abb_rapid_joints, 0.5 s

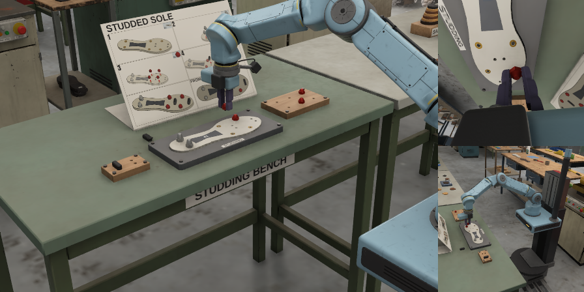R joints 4 58 35 59 -56 84 -95, 714 122 958, 0 0 -100, 99 14 0, 15. Torso joints 528. Base. Camera -480 1065 1608, 71 -54 -45, -62 -79 -3
MoveAbsJ [4.2,58.3,35.0,59.1,-55.7,84.0,-95.2], vmax, fine, tool0;
g_MoveTo 15.5;
Set_torso [528.2];
Set_base [0.0,0.0,0.0];

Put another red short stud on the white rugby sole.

MoveAbsJ [2.7,60.8,36.6,59.4,-57.6,82.1,-108.0], vmax, fine, tool0;
g_MoveTo 0.0;
Set_base [0.0,0.1,0.0];
